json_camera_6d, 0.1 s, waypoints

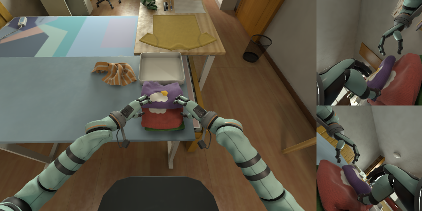R 85 10 568, -46 -2 89, -49 -83 -28, 44, tips 13 11 104, 18 68 105, 3 68 105. L -51 9 575, 46 -3 89, -49 83 28, 44, tips 12 -11 104, 18 -67 105, 3 -68 105. Base. Head 0 50. Camera 1371, 0 -55 -83
{"right": {"position": [0.085, 0.010, 0.568], "rotation": [-0.741, 0.559, -0.371, -0.487, -0.829, -0.276], "gripper": 0.044, "thumb": [0.013, 0.011, 0.104], "index": [0.018, 0.068, 0.105], "middle": [0.003, 0.068, 0.105]}, "left": {"position": [-0.051, 0.009, 0.575], "rotation": [0.745, 0.558, -0.366, -0.486, 0.829, 0.275], "gripper": 0.044, "thumb": [0.012, -0.011, 0.104], "index": [0.018, -0.067, 0.105], "middle": [0.003, -0.068, 0.105]}, "base": [0.000, 0.000, 0.000], "head": [0.001, 0.874]}

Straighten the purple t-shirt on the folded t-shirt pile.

{"right": {"position": [0.085, 0.002, 0.585], "rotation": [-0.742, 0.559, -0.370, -0.479, -0.828, -0.291], "gripper": 0.044, "thumb": [0.013, 0.011, 0.104], "index": [0.018, 0.068, 0.105], "middle": [0.003, 0.068, 0.105]}, "left": {"position": [-0.050, 0.001, 0.592], "rotation": [0.745, 0.555, -0.371, -0.474, 0.831, 0.290], "gripper": 0.043, "thumb": [0.013, -0.011, 0.104], "index": [0.018, -0.068, 0.105], "middle": [0.003, -0.068, 0.105]}, "base": [0.000, 0.000, 0.000], "head": [0.003, 0.871]}
